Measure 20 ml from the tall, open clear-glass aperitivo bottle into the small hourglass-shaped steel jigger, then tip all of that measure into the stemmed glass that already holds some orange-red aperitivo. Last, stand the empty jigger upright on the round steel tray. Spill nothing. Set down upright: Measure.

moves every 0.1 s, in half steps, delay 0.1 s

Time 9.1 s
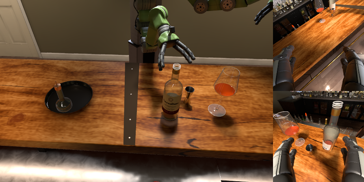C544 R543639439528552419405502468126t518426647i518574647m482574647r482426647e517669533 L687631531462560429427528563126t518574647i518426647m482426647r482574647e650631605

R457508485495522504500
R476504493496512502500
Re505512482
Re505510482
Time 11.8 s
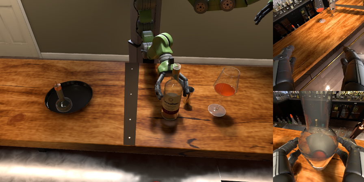C544 R539658410515550415402500482097t518443646i518556647m482556647r482444647e518673524 L687631531462560429427528563126t518574647i518426647m482426647r482574647e650631605

hold
Rt500509500i500495500m500495500r500505500
hold
Rt500507500i500495500m500495500r500505500
Rt500501500i500495500m500495500r500505500
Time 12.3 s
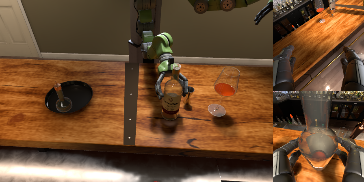C544 R539658410515550415402500482085t518451647i518552646m482552646r482448646e518673524 L687631531462560429427528563126t518574647i518426647m482426647r482574647e650631605

Ri500495500m500495500r500505500
Ri500495500m500495500r500505500
Rt500502500i500495500m500495500r500505500
Rt500503500i500495500m500495500r500505500
